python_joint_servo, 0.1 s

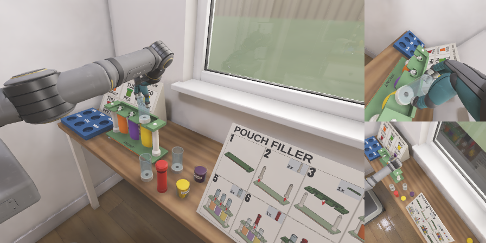R joints 53 76 87 58 -41 84 -73, 561 -79 241, 0 0 -100, 22 98 0, 42, tips 13 11 105, 18 66 105, 3 66 105. Torso joints 549. Base. Camera 146 -572 532, 70 51 -51, 61 -79 4
arm.servo_j([0.918, 1.320, 1.515, 1.004, -0.711, 1.459, -1.271])
arm.gripper.move(0.042)
arm.move_thumb(0.013, 0.011, 0.105)
arm.move_index(0.018, 0.066, 0.105)
arm.move_middle(0.003, 0.066, 0.105)
torso.move(0.549)
base.move(0.000, 0.000, 0.000)

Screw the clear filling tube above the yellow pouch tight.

arm.gripper.move(0.026)
arm.move_thumb(0.013, 0.017, 0.104)
arm.move_index(0.017, 0.060, 0.105)
arm.move_middle(0.003, 0.062, 0.105)
